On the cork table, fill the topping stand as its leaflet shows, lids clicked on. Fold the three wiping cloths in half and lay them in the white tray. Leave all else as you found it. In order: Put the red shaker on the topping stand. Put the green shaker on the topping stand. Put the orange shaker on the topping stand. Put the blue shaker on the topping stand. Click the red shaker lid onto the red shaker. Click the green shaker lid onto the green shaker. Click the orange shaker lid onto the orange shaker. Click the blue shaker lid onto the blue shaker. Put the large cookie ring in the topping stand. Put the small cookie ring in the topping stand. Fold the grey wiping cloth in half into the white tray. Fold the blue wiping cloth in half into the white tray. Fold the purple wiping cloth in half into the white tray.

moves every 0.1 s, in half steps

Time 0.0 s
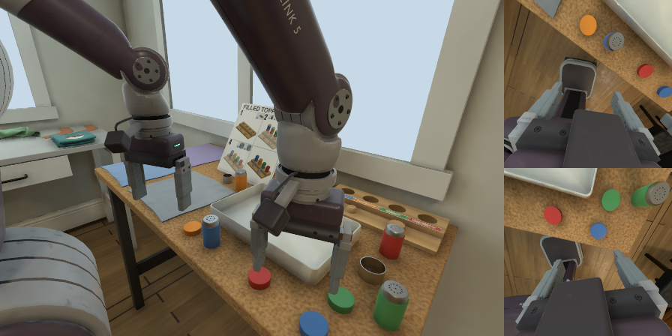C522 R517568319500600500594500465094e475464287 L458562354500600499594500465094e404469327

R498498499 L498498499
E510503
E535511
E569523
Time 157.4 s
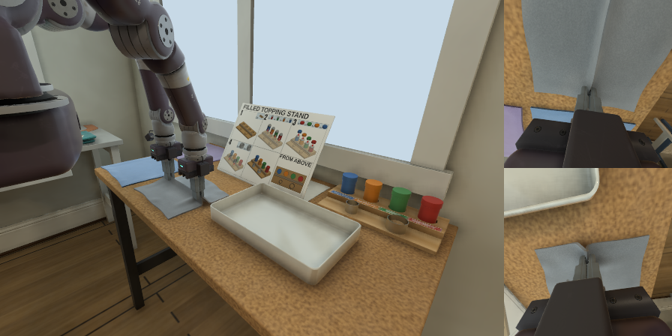C522 R459593423500600501430500428005e450486376 L426594456500600501430501429005e414470440

R499444496 L499444496
R500446494 L499446496
R500446497497502500500 L499446499
R501448499e497470489 L500446500
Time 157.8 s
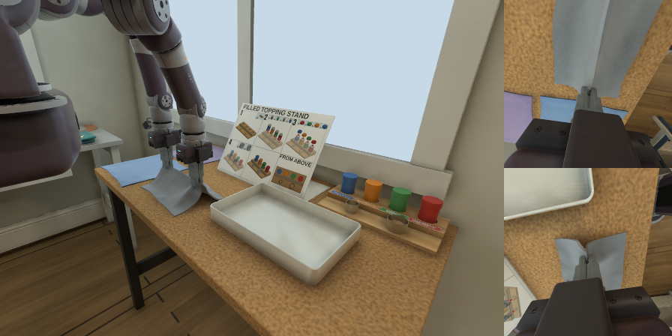C522 R459582423500600500430500429005e450476375 L426583456500600501430501429005e413460438

R503446500500500500500e499466487 L500446500500498500500e494474494
R503446500501500499500 L501446499501498499500
R503446500503500497500 L503446500503500497500
R504448501504500496500 L504446501504500496500
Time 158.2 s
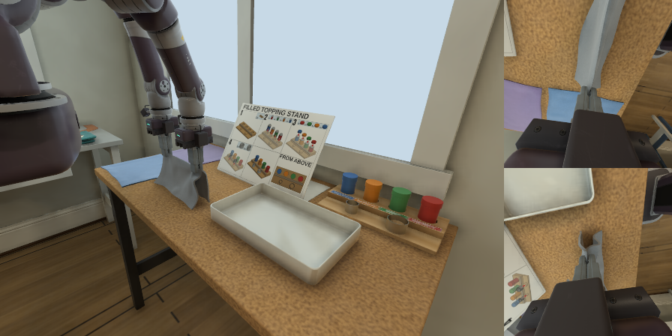C522 R460571424501600502430502429005e449468372 L426572457502600502430503428005e411450435

R506448503506500494500 L504446501506500494500
R506448503504500493500 L504448501506500494500
R504458501503500494500 L504458501504500496500
R504470501504500496500 L503470503503500497500
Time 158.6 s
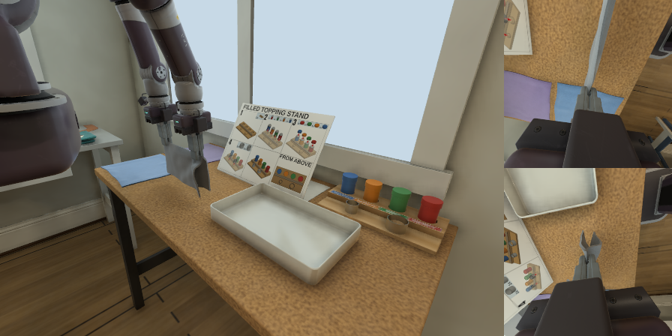C522 R461561424505600505430507429005e448460369 L427563458506600506430508429005e408441431

R503484500 L501484501
hold
L500498497
hold
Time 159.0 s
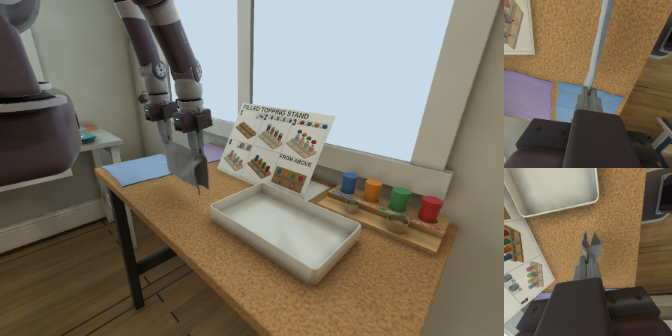C522 R461560425505600506430508429005e448458369 L428561458506600506430508429005e407440431

hold
hold
hold
R500498494 L500498497
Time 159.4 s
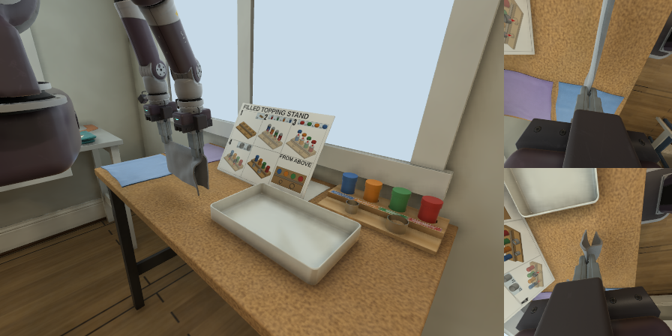C522 R461560425505600506430508429005e448458369 L427561458506600506430508429005e407440431

hold
hold
L500498497503500500500
hold
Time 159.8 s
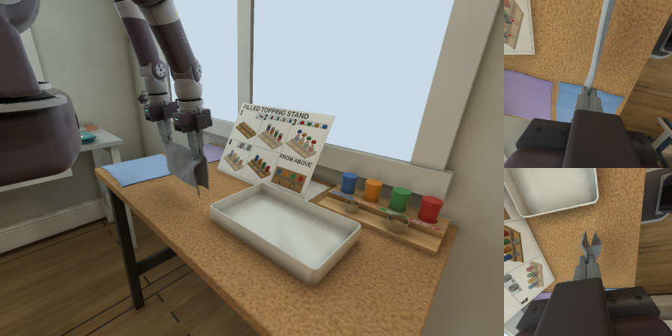C522 R461560424505600506430508429005e448458368 L428562458506600506430509429005e407440430

hold
hold
hold
hold
R516488499501500499500 L513486496501500499500
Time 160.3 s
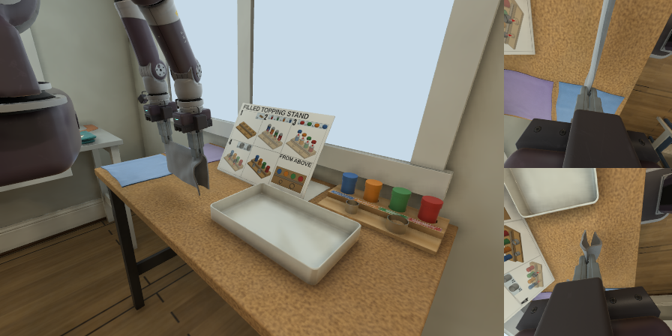C522 R461560424505600506430508429005e448458368 L428562458506600507430509429005e408440430

R533476496501500496500 L531476495503500497500
R551466492503500494500 L551466492503500497500
R564464488503502494500 L564462488504500496500
R571472481504502496500 L570468480504500496500
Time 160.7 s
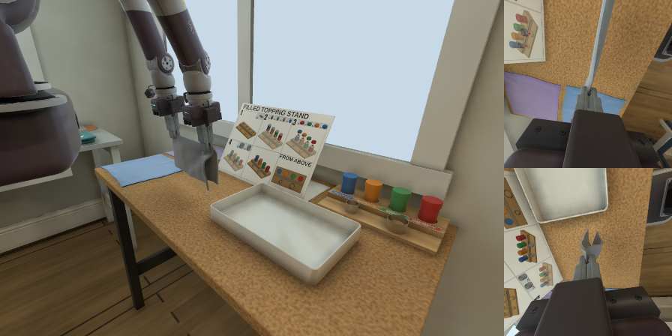C522 R470555424508599508430511429005e452455366 L437556457508599508431511429005e411437426

R574480473 L573480472
R571492464501500496500 L574490464503500497500
R571496462 L574496462
R570498460501500496500 L570498460503500497500
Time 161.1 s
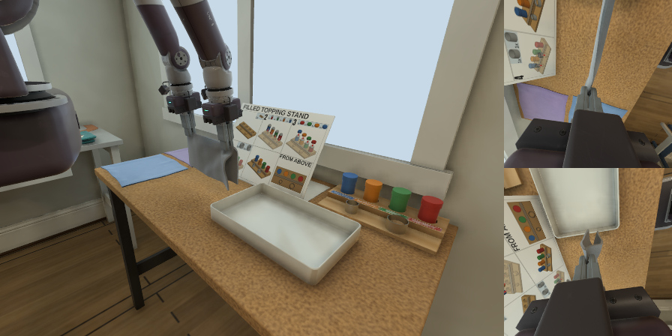C522 R486552417510599509430513430005e459452362 L452553450509599511431514429005e418437419

R571498459 L571498459
R570498460503500497500 L573498460501500496500
R571498462 L573500460
R571498462 L571500462503500497500
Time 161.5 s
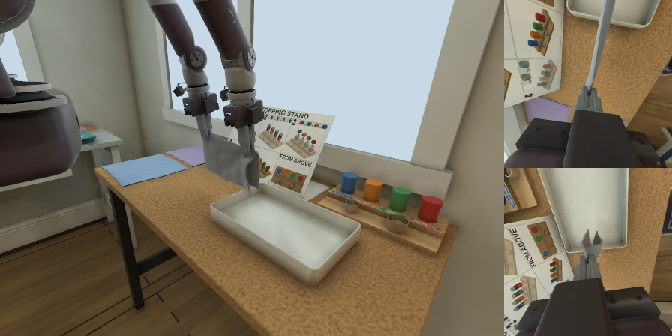C522 R501552409511599511431515430005e467451357 L467553442510599511431515429005e426440413

R571498462501500496500 L571498462503500497500
R570498460 L571498462
R570498460501500496500 L570498460501500496500
R569498462 L569498462
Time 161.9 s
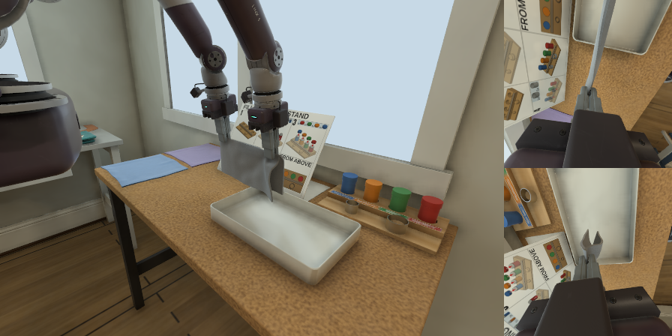C522 R516552401512599512431517430005e474452353 L482553434511599513431517430005e433444406

R570498463 L570498463503500497500
R570498463503500497500 L570500463503500497500
R569498462 L571498462
R569496462501502496500 L569498462501500496500
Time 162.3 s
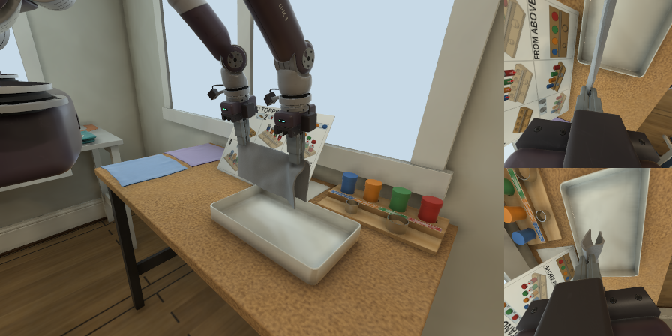C522 R531552393513598513431518430005e482454349 L497553426512598514431519430005e439451400

R570498463501502496500 L570500463
R568506467501500496500 L568508467501502496500
R563520470 L563520473
R551542484 L550542485503500497500
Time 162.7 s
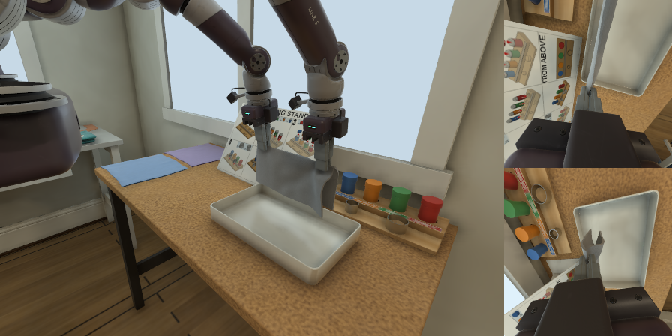C522 R545554386514598514431520430005e490458345 L511555419513598515431520430005e445463395

R535558496 L537558498
R521554505e518562505 L523558506e507560502
R511538506 L511540506
R504518504 L506518503
